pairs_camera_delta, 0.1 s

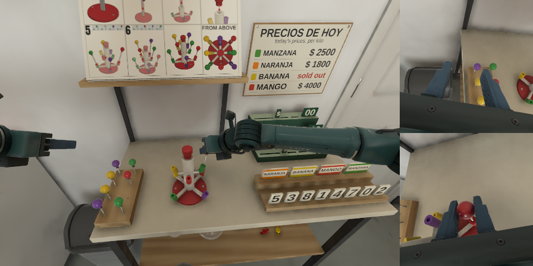R 24 62 580, -45 28 85, 89 2 46, 23. L -351 27 417, 10 9 99, 99 6 -10, 46. Base. Head -5 35. Camera 499, 0 -82 -58

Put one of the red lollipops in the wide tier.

R: position x=-1 y=+5 z=+3 rotation rx=+0.0 ry=-0.1 rz=+0.0 grip=-4 | L: position x=+0 y=+0 z=+0 | base forward=+0 left=+0 turn_left=+0.0
